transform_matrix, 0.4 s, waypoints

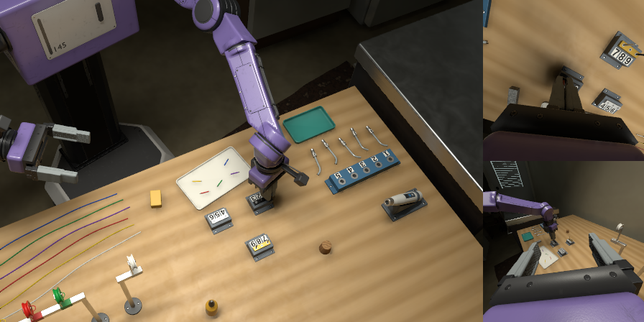R 479 -193 303, 68 72 -15, 73 -67 12, 94. L 692 165 53, 10 1 -99, 12 -99 0, 7. Camera 1080 -311 1199, -37 36 -86, 63 78 5
right matrix: 0.012 0.733 0.680 0.479 0.192 -0.669 0.718 -0.193 0.981 0.122 -0.149 0.303; gripper: 0.094
left matrix: 0.987 0.122 0.102 0.692 0.122 -0.993 0.010 0.165 0.102 0.003 -0.995 0.053; gripper: 0.007

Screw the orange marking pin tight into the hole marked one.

right matrix: 0.012 0.733 0.680 0.478 0.192 -0.669 0.718 -0.193 0.981 0.122 -0.149 0.303
left matrix: 0.969 0.225 0.100 0.692 0.223 -0.974 0.028 0.165 0.104 -0.005 -0.995 0.053; gripper: 0.000
